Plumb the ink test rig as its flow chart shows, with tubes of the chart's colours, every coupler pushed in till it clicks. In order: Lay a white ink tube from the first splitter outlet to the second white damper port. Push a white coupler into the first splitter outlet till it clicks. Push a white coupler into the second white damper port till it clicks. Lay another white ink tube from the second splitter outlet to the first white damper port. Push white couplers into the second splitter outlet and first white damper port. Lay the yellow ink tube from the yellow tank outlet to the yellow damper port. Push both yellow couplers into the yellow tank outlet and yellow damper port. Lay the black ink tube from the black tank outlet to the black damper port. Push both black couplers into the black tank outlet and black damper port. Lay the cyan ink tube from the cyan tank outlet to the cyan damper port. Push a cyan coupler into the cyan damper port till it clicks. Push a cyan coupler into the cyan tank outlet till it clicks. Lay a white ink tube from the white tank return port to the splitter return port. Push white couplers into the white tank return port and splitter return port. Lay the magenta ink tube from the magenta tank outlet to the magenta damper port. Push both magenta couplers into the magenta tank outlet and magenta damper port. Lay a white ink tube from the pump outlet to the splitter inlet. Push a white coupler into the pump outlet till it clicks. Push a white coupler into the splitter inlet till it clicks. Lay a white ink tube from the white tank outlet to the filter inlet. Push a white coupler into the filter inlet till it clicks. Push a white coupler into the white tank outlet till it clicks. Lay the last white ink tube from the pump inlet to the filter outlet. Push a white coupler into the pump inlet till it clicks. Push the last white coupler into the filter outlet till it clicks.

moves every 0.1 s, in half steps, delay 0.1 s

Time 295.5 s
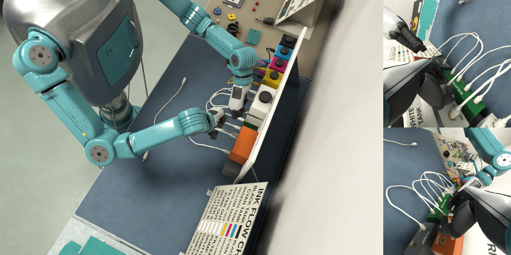C564 R538727359538590481544501590011t518529606i517565607m506543574e447706335 L563737385546589499543479588002t519466607i519443607m506454562e517701463

hold
Lt500492496i502509494
Lt500489495i502511493
Lt501487494i503512492
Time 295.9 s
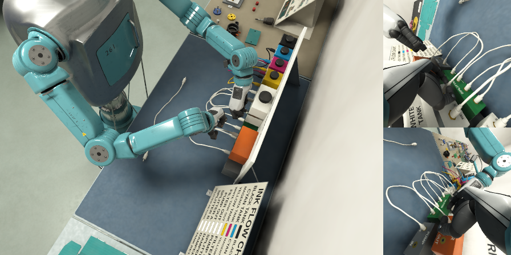C564 R538727359538590481544501590011t518529606i517565607m506543574e447706335 L563737384546589499543479588002t519466607i519443607m506454562e517701463

Lt501486493i503514490
Lt501484492i503516489
Lt501483490i504517487
Lt501483491
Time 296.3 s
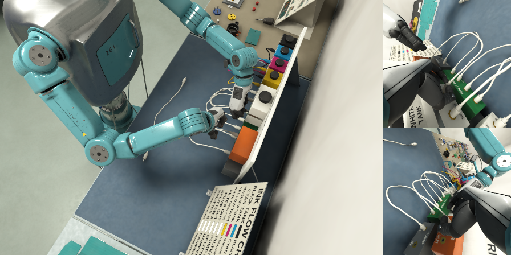C564 R538727359538590481544501590011t518529606i517565607m506543574e447706335 L563737385546589499543479588001t519465606i519443607m506454562e517701463

Lt501487494i503514490
Lt501489495i503513491
Lt501487493i504515489
Lt501485492i504516488
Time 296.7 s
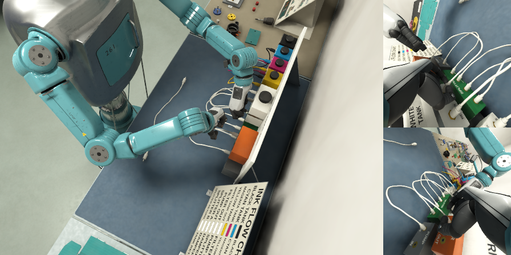C564 R538727359538590481544501590011t518529606i517565607m506543574e447706335 L563737384546589499543479588001t519465606i519443607m506454562e517701463

Lt501483491i504517487
hold
hold
L506496499
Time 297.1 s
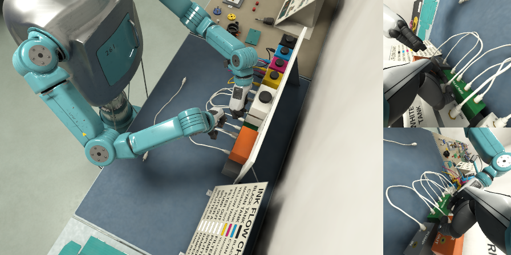C564 R538727359538590481544501590011t518529606i517565607m506543574e447706335 L563737385546589499543479588001t519465606i519443607m506454562e517701463

L510492497
L515488496
L519488495
L517490496
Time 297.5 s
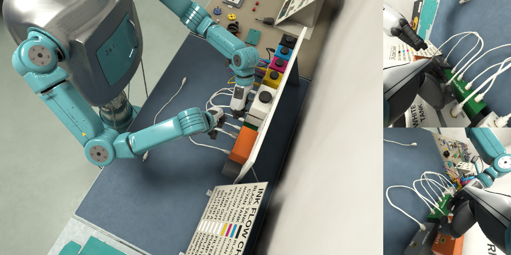C564 R538727359538590481544501590011t518529606i517565607m506543574e447706335 L564736384546589499543479588001t519464606i519443607m506454562e517700462

hold
L506494499t500485492i504518486
L502494500
L502496500
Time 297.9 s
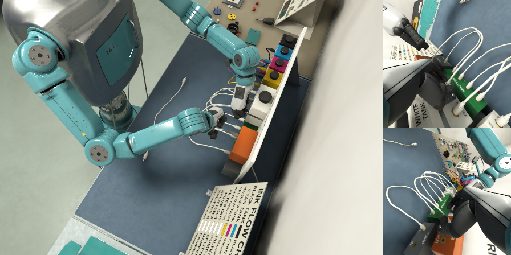C564 R538727359538590481544501590011t518529606i517565607m506543574e447706335 L564736384546589499543479588001t520464605i519443607m506454562e517699462

hold
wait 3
L502498500t499492497i502510494
L502500500t500501500i500501500
L497500504497502493500i500499500
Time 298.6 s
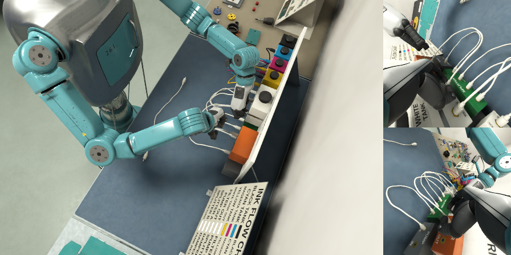C564 R538727359538590481544501590011t518529606i517565607m506543574e447706335 L564736384546589499543479588001t520465606i519443607m506454562e517699462

L491500507495502489500t500501500i500498500
L485502508496502487500t500502501i500498500
L483502508495502489500t500503500i500498500
L489500505497502493500i500498500m500500501
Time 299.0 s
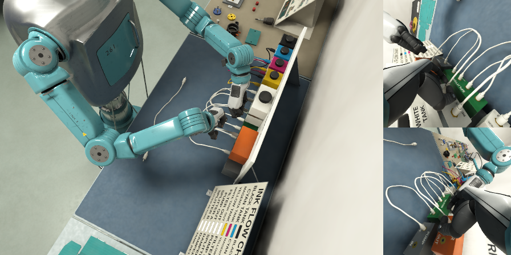C564 R538727359538591481544501590011t518529606i517565607m506543574e447706335 L563735385553585496543478588005t520467606i518440608m506454562e516703466

Lt499501500i499497500m500501505
Lm500502507
L500502500500500500500t498500500m500502507
Lm500501507
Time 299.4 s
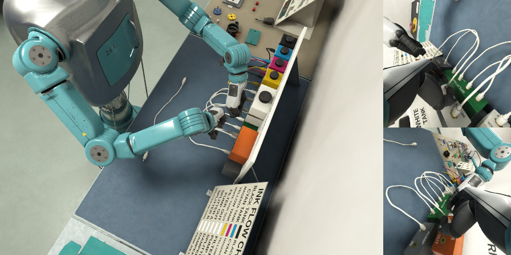C564 R538727359538591481544501590011t518529606i517565607m506543574e447706335 L562736385554584495543478588007t519469606i518437608m506456568e516705468

hold
Lm500500502
Lm500500501
Lt500497500i500503500m500500501
Lt500495500i501505500
Li501505500
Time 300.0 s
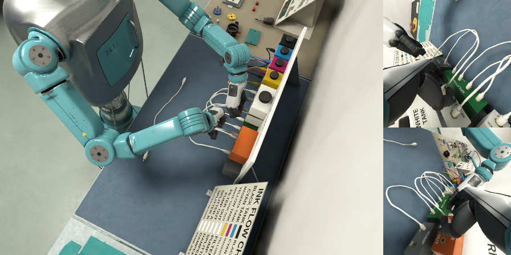C564 R538727359538590481544501590011t518529606i517565607m506543574e447706335 L562736385554584494543478588006t518468606i518437608m506457573e516705468

Li501505500
Li500505500
Lt500501500i500505500
Lt500500499i500503498
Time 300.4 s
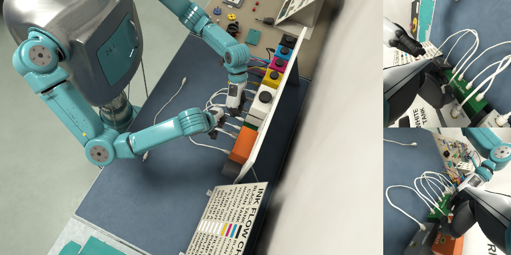C564 R538727359538590481544501590011t518529606i517565607m506543574e447706335 L562736385554584494543478588000t518464606i519443608m506457574e516705468

Lt501491494i502509493m500500498
Lt502483490i503515489m500500497
Lt503481488i504516488m500500497
Lt503480488i504518488m500500497
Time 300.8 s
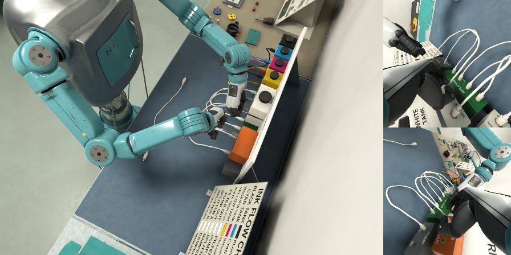C564 R538727359538590481544501590011t518529606i517565607m506543574e447706335 L562736385554584494543478588000t518464605i519445607m506457572e516705468

L500498500t502484490i503516490m500500497
L502494498t501488493i502513492m500500497
L508496499t501490495i502510494m500500497
L512498498t501489495i502511494m500500497
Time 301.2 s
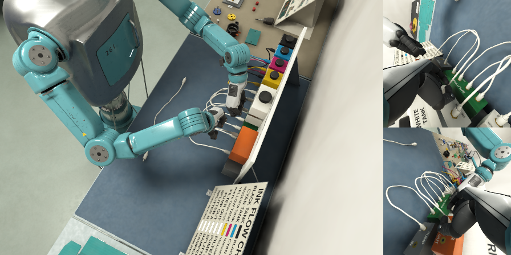C564 R538727359538590481544501590011t518529606i517565607m506543574e447706335 L562735385554584495543478588000t518464606i519446608m506457568e516705468

L515498496t501487493i501513492m500500497
L515496496t501485492i502515491m500500497
L517496496t502483490i504516489m500499498
Lt501482489i503518488m500499498
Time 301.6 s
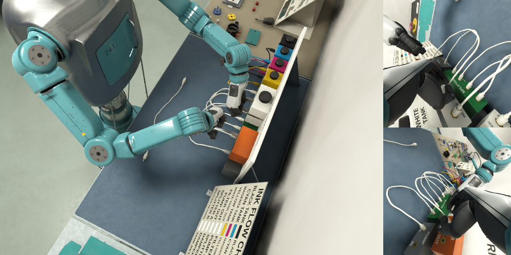C564 R538727359538590481544501590011t518529606i517565607m506543574e446706335 L562735385554584495543478587000t519464606i519446608m507457565e516704467

Lt502480488i504519486m500499499
Lm500499499
L516494498
L516494498
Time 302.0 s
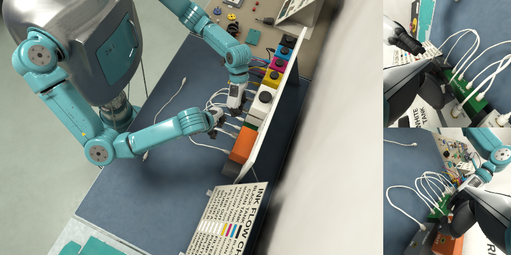C564 R538727359538590481544501590011t518529606i517565607m506543574e447706335 L562736385554584495543478587000t519463606i519446608m506455563e516704467

hold
hold
L521494497
L525492497
L529492496
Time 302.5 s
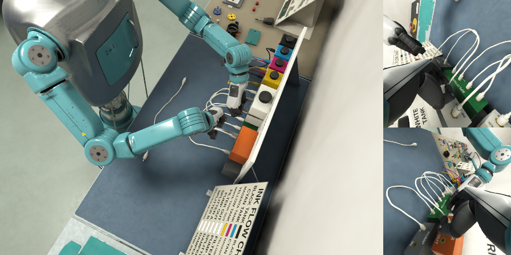C564 R538727359538590481544501590011t518529606i517565607m506543574e447706335 L562736385553584495544478587000t519463606i519446608m506455563e516704467

L529494496
L531494498
L535494497
hold
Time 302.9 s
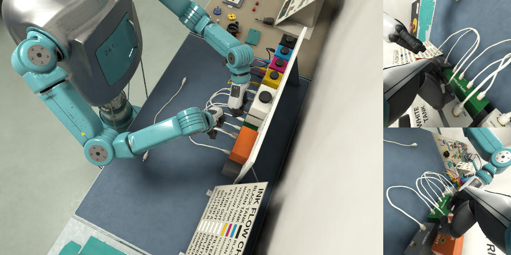C564 R537726360538590481544501590011t518529606i517565607m506543574e446706335 L563735385553585495544478587000t519463605i519446608m506455563e517703466

L533494499
L520494501
L510494503
L508494503
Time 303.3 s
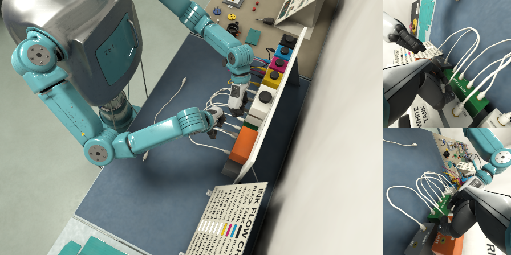C564 R537727359538590481544501590011t518529606i517565607m506543574e446706335 L563735385553584494544478587000t519463605i519446607m506455563e516703466

hold
hold
hold
hold
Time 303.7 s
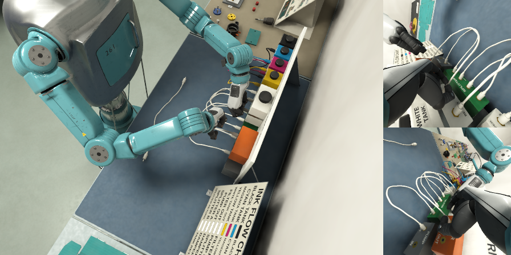C564 R538727359538590481544501590011t518529606i517565607m506543574e447706335 L563735385554584494543478587000t518463606i519446608m506455563e516704467

L506496501
L502498500
L500500502
L495500503
hold
Lt502483489i504518487
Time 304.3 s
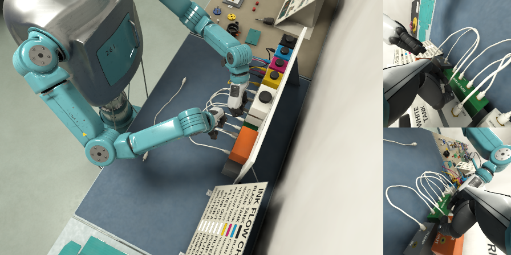C564 R538727359538591481544501590011t518529606i517565607m506543574e447706335 L563736385554584494543478588000t518462606i519446608m506455563e516704467

Lt503481488i505520486
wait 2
R498500502 L496498501t502487492i503513490m500500502
R495498503 L492498503t501498498i500500497m500501504
R487494506 L480492509t500508500i499490499m500501509
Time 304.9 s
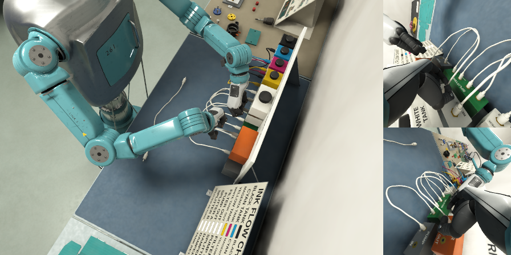C564 R538727359538591481544501590011t518529606i517565607m506543574e446706335 L563735385554584495543478588000t517462606i519446608m507455563e516704467

R476488511502500500500 L467486516t501509501i499489499m500501506
R459482516502504498500 L454482524496492499500t501509502i499490501
R449482519505512497500 L451482529492482501500t500504501i499496501m500500502
R454488512507520495500 L460488529486474502500t500501500m500500504
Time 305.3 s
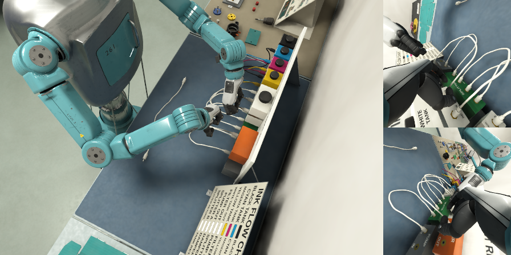C564 R533725362538590481545500589011t518529606i517565607m506543574e443708333 L557733388554584495541479589010t518471606i518435607m507456570e515707472

R465496503509526495500 L475494523483468504500i500501500
R477502495509530493500 L485500518483466504500
R483504494509530493500 L490500517483466504500
R483504492509530493500 L490500517483466504500
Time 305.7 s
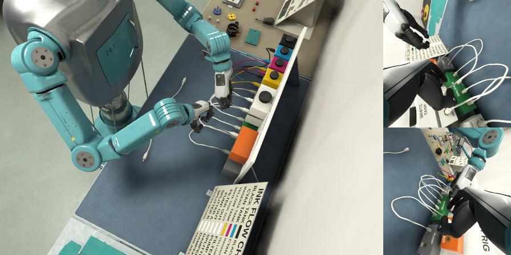C564 R525723363539590479560493580011t518529606i517565607m506543574e434713332 L550731393554584497521490597011t518472607i517435608m507456574e510715479

R483502492509532493500 L489500519485466504500
R481504489509532495500e471526518 L487502518487466504500
R479506489507532497500 L487502520488466502500
R477506489506532499500 L486502524490464503500
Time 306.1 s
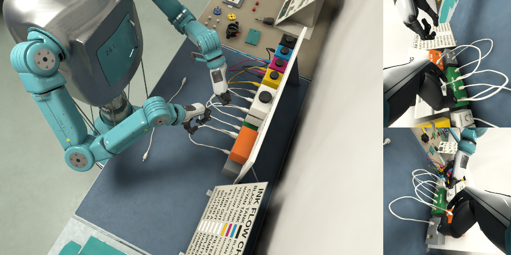C564 R521724360538590477576485563011t518529606i517565607m506543574e428718335 L548731397551586501496502600011t518472606i517435608m507456574e504721481

R476506486504532499500 L484502528491464505500
R472508484502532502500 L481502532493464505500
R468508481501532504500 L479502533495464503500e483512508
R466508481501532506500 L477502537499462506500e487508506
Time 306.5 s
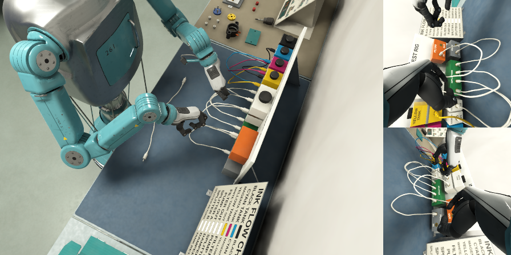C564 R516725357532590471589482543011t518529606i517565607m506543574e423722338 L544732403548588507470508595011t518472606i517435608m507456574e497726482

R464510481501532508500 L476504539501462506500e484510500
R465508479499532508500 L477504537499464506500e488508500
R465508479499530508500 L477504537499464506500e497504504
R467508479501530508500 L478504539501464506500e494504499
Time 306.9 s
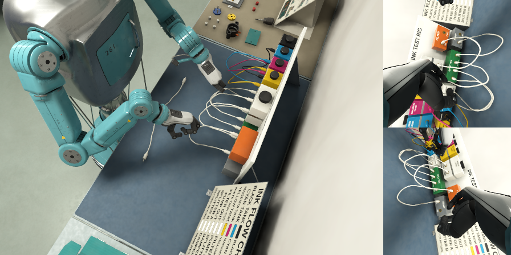C564 R508727353520592466597487521011t518529606i517565607m506543574e420725341 L539733412541589518445508583011t518472606i517435608m507456574e494728483

R465510479501532508500 L476502539501464506500e485506494
R465510479499532508500 L476502539499462506500
R465510479499532508500 L476502539499462506500
R465510479501532508500 L478504539501462506500
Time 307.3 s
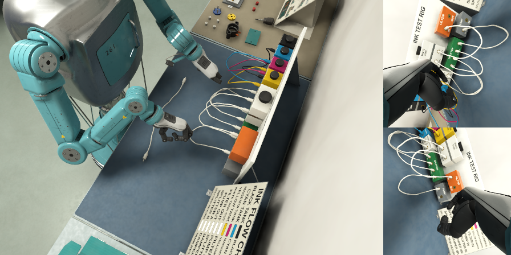C564 R500729348507593463600492498011t518529606i517565607m506543574e418726343 L534733421530591527425505565011t518472606i517435608m507456574e491729483

R467508479501532508500 L478504539501464506500
R471508480499528508500 L481502536499468506500e459516478
R474506484499524506500 L484502530499472506500e436520465
R480506487499518504500 L487502522501478504500e440516465
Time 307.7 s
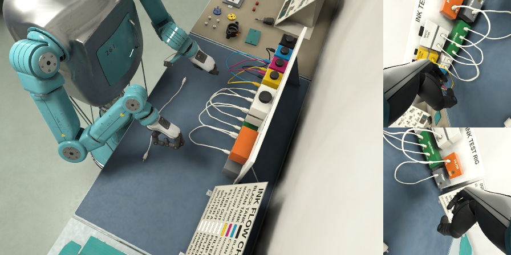C564 R492731344493593464597497476011t518529606i517565607m506543574e417728345 L529734429519593533410502544011t518472606i517435608m507456574e485732480

R485504490499512504500 L492502517502486502500e461508476
L497502510502492500500e481504489
hold
R500500500500500500500 L500500500500500500500
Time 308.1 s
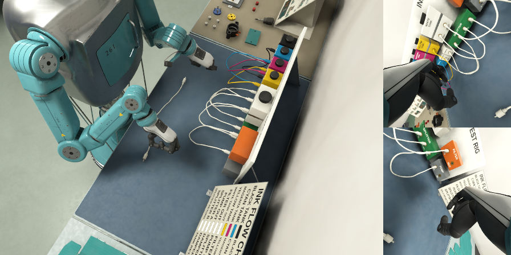C564 R489732342488593464594500467011t518529606i517565607m506543574e417728345 L527734433512593535406500533011t518472606i517435608m507456574e476734475

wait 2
B499500500
B490500499
B476501499
B463501498
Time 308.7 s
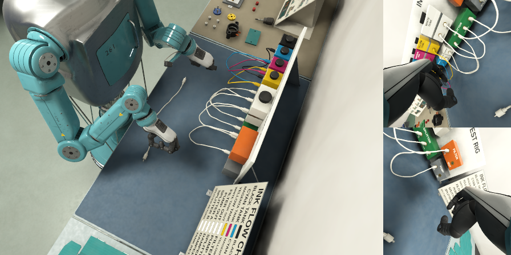C564 R488732342487593464594500466011t518529606i517565607m506543574e416728346 L526734433512593535406500533011t518472606i517435608m507456574e474734476

B458501498
B465501498
B480501499
hold
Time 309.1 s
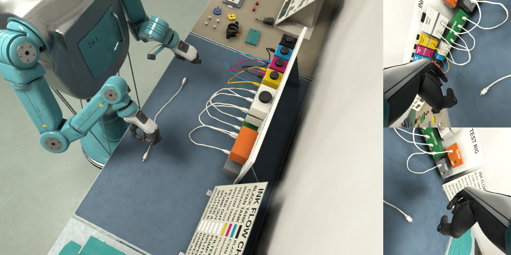C564 R472732350488593464594499466011t518529606i517565607m506543574e401728353 L510734441513593535406500533011t518472606i517435608m507456574e460734483

hold
hold
hold
hold
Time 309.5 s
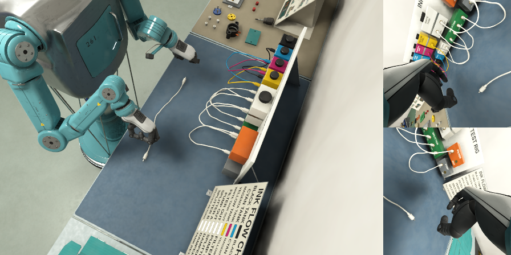C564 R471732350487593464594500466011t518529606i517565607m506543574e399728354 L510734441512593535406500533011t518472606i517435608m507456574e459734484

hold
R500504500 L500504500
R500526500 L498524500
R498554500 L498550500
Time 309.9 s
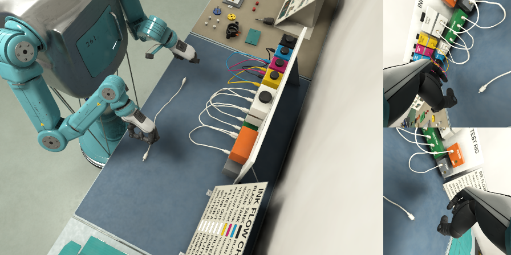C564 R471732350487593464594500466011t518529606i517565607m506543574e399728354 L510734441512593535406500533011t518472606i517435608m507456574e459734484

R498574500 L498570500
R498586500 L498580500
R500590500 L498584500
R498588500 L498582500
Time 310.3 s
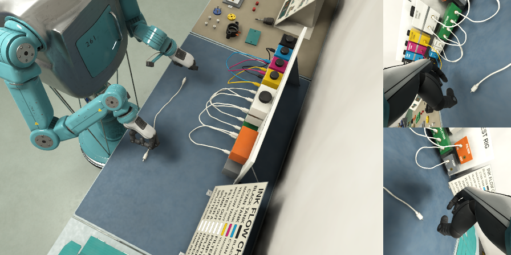C564 R471747350487593464594500466011t518529606i517565607m506543574e391730357 L509748441512593535406500533011t518472606i517435608m507456574e453736490

R498574500 L498570500
R498558500 L496554499
R500532500 L498530500
hold
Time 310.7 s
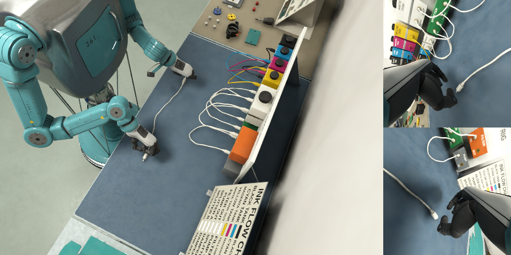C564 R471762350487593464594500466011t518529606i517565607m506543574e384731359 L509763441512593535406500533011t518472606i517435608m507456574e448737495

hold
hold
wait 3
L502498498
hold
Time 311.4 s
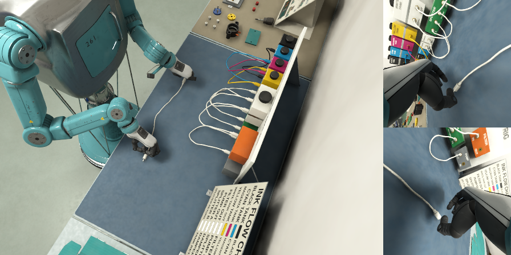C564 R471764350487593464594500466011t518529606i517565607m506543574e384731359 L509764441512593535406500534011t518472606i517435608m507456574e448737495

hold
hold
R500522500502504500500 L500524498e516498512
R502542498 L501544496e525496520
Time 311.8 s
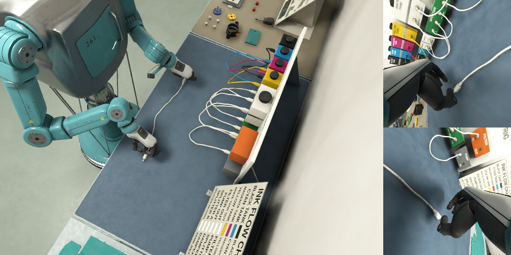C564 R471764350487593465594500466011t518529606i517565607m506543574e384731359 L509764440512593535406500533011t518472606i517435608m507456574e448737495

R502544498 L502546498e522498517
R500532500500502500500 L500532500500500500500e514498512
R498518502 L500516500e509498507
L500506500
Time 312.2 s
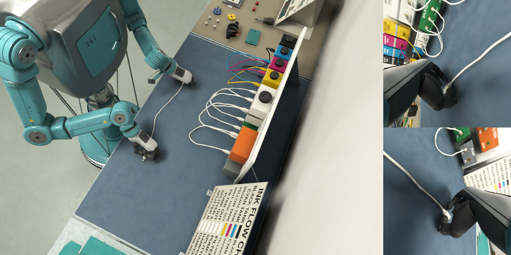C564 R471772350486593466593500463011t518529606i517565607m506543574e383732361 L509772440513593536406500533011t518472606i517435608m507456574e452736498

hold
hold
R500504498t500502500i500498501 Lt500497500i500503500
Rt500505500i500496501 L500504500t500495500i501505500e512498504
R500504500i500496501 L500506500e511498506
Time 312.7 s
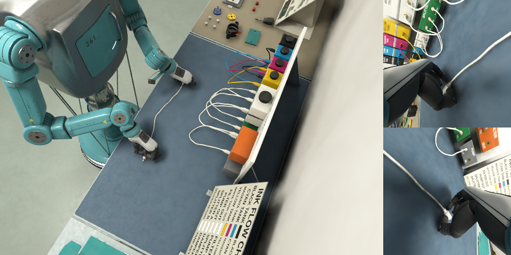C564 R471772350487593466593500463009t517529606i518564607m506543574e383732362 L509772440513593535406500533009t518470606i518436607m507456574e453736499

Ri500495500 Li501504501
Rt500502500i501495500 Lt500498500i500504501
Ri501495500 Li500504501
Rt500499500i500500501 Lt500502500i499500500
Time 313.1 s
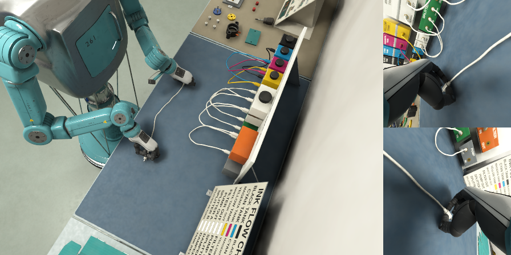C564 R471772350487593465593500463003t517534606i518559607m506543574e383732362 L510772440513593535406501533003t517467606i518441607m507456574e454736499

R498500500t501504497i501495497m500500499 L498500502t501495497i501505497m500500498
R498478500500496502500t502512493i502489493m500500497 L498474502502506500500t502487493i503512493m500500497e517496508
R500450502500490500500t502517490i503484490 L498442498502514500500t502482490i503516490m500500497e529494512
R507432511498480500500t501512494i502488493m500500497 L499428494500524500500t501487494i500512493m500500497e523494509
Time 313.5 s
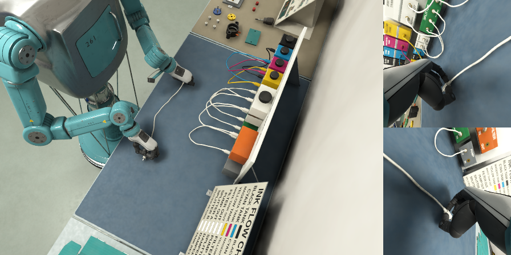C564 R471769350487593465594500465000t518535605i519558607m506543572e383732361 L509769440514593535407500536000t518465605i523443607m507456572e456736500

R510430518498472500500t501510496i502490495m500500497 L499430492500532498500t502491497i497510495m500500497e515496510
R511432522498468500500t500506498i501492497m500500497 L500434488500536498500t503494498i497508496m500500497
R511436522500466500500m500500497 L500436488502538498500m500500497
R513438524500466500500i501492496m500500497e516480462 L500438488502540498500m500500497
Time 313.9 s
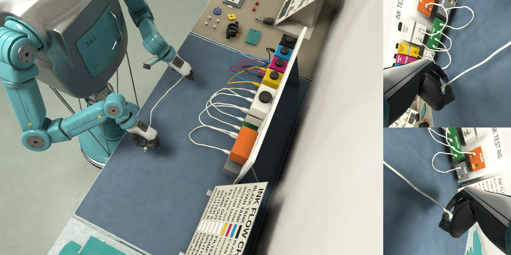C564 R473755354495592462599500485000t518535605i519558608m506543568e385730355 L509754438522592531418501557000t518465606i519443608m507456568e460735502

R511440524500466500500 L500440488500540500500
R511444524498464500500m500500497 L500446488500538500500m500500497
R513448524498464500500 L500452488500538498500
R514456526500466500500 L498458488500538498500
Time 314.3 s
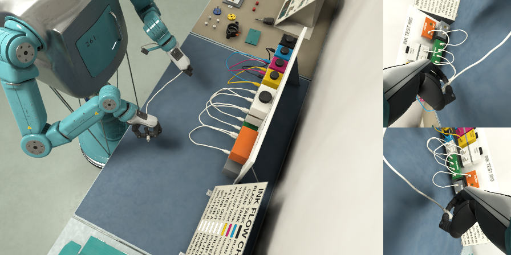C564 R476742359505592461599499511000t518535606i519557608m506543565e388726348 L509742435531592524438501578000t519465606i519443608m507456565e467732505

R514464526500466500500m500501498 L498464488500538500500m500499498
R514472528500466498500 L498472486500538500500
R516476529500466498500 L500478486500538500500
R516482529500466500500 L498482486500538500500
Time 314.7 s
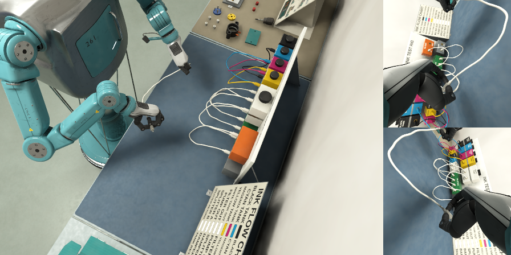C564 R479735365515592463593499536001t518535606i519557608m506544563e393722343 L509735431538592514462501593001t519465606i519443608m507455563e474729507

R518486529500466500500 L500486486500538498500
R518490531500466500500 L498492486500538498500
R518494533498466500500 L498494486500538500500
R518498533498466500500 L498496484500538500500
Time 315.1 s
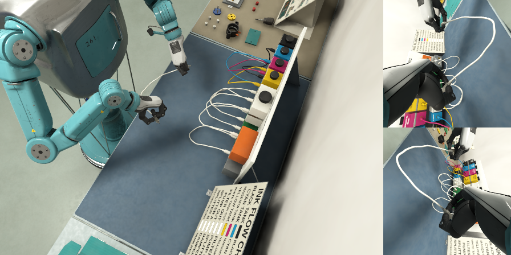C564 R483732371524591467582499558001t518535606i519557608m506544563e397720341 L509732428541591504489501599001t519465606i519443608m507455563e479725510

R518500531500464498500 L500498484500540498500
R518500531500464498500 L500500484500540498500
R518500531500466500500 L498500486500538500500
R518500531500466500500 L498502486500538500500
